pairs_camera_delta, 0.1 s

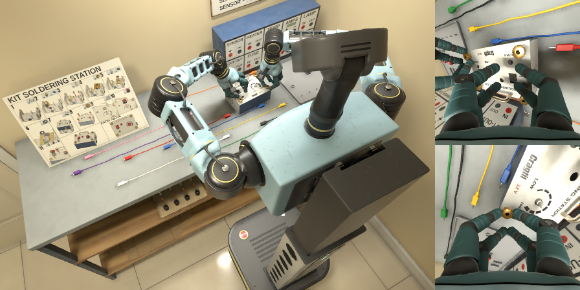R 221 -261 1200, 10 48 87, -83 -45 34, 14, tips 19 -15 131, 19 15 130, -19 7 132, -19 -7 131. L 90 -229 1179, 51 32 79, -79 53 30, 23, tips 19 19 131, 19 -20 131, -19 -19 131, -19 19 131. Base. Camera 963, -5 -54 -84

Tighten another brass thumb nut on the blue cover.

R: position x=+2 y=+1 z=+1 rotation rx=+0.5 ry=+6.2 rz=+9.6 grip=-14 thumb thumb_x=+0 thumb_y=+26 thumb_z=-14 index index_x=+0 index_y=-35 index_z=-22 middle middle_x=+0 middle_y=-33 middle_z=-27 ring ring_x=+0 ring_y=+33 ring_z=-26 | L: position x=+1 y=+7 z=+10 rotation rx=+0.0 ry=+0.3 rz=+0.2 grip=+17 thumb thumb_x=+1 thumb_y=+17 thumb_z=+3 index index_x=+0 index_y=+0 index_z=+0 middle middle_x=+0 middle_y=+0 middle_z=+0 ring ring_x=+0 ring_y=+18 ring_z=+3 | base forward=+0 left=+0 turn_left=+0.0
